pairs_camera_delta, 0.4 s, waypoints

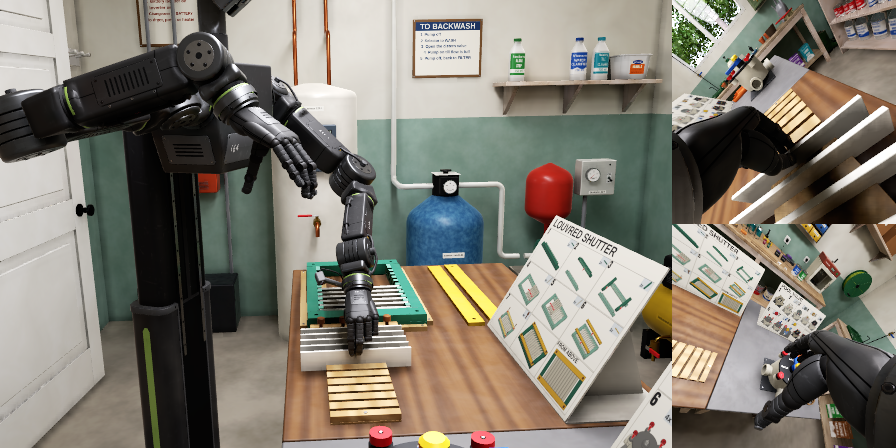R -82 -50 826, 2 98 22, 94 6 -32, 81, tips 13 -10 103, 18 89 104, 3 90 105, -11 90 102, -24 88 86. L 38 250 1159, 3 100 8, -5 -8 100, 1, tips 13 -31 104, 19 -44 105, 5 -45 105, -8 -34 54, -18 -33 49. Base. Camera 539, -2 -98 -21

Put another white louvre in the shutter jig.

R: position x=+0 y=+0 z=+0 | L: position x=-1 y=-26 z=-5 grip=-1 thumb thumb_x=+6 thumb_y=-38 thumb_z=-25 index index_x=-5 index_y=+22 index_z=-12 middle middle_x=-2 middle_y=+17 middle_z=-12 ring ring_x=+0 ring_y=+0 ring_z=-3 little little_x=+0 little_y=+0 little_z=-2 | base forward=+0 left=+0 turn_left=+0.0
